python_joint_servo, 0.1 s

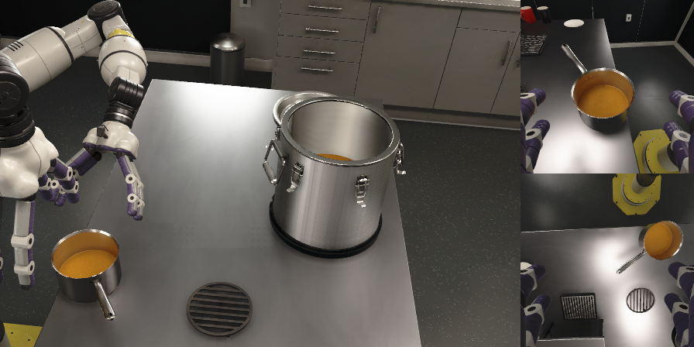R joints 158 35 -128 88 140 -103 -50, 565 -355 458, 0 0 -100, 0 100 0, 202, tips 29 -117 235, 29 116 235, -29 116 235, -29 -116 235. L joints 111 51 -101 123 -44 39 -130, 519 20 184, -7 -82 -57, -100 8 0, 202, tips 29 117 235, 29 -117 235, -29 -117 235, -29 117 235. Torso joints 551. Camera 1052 -1107 1294, -5 77 -64, 99 11 5
right.servo_j([2.762, 0.618, -2.230, 1.535, 2.448, -1.797, -0.876])
right.gripper.move(0.202)
right.move_thumb(0.029, -0.117, 0.235)
right.move_index(0.029, 0.116, 0.235)
right.move_middle(-0.029, 0.116, 0.235)
right.move_ring(-0.029, -0.116, 0.235)
left.servo_j([1.936, 0.886, -1.758, 2.145, -0.775, 0.688, -2.264])
left.gripper.move(0.202)
left.move_thumb(0.029, 0.117, 0.235)
left.move_index(0.029, -0.117, 0.235)
left.move_middle(-0.029, -0.117, 0.235)
left.move_ring(-0.029, 0.117, 0.235)
torso.move(0.551)

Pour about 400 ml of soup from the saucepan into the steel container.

left.servo_j([1.920, 0.851, -1.760, 2.138, -0.795, 0.653, -2.250])
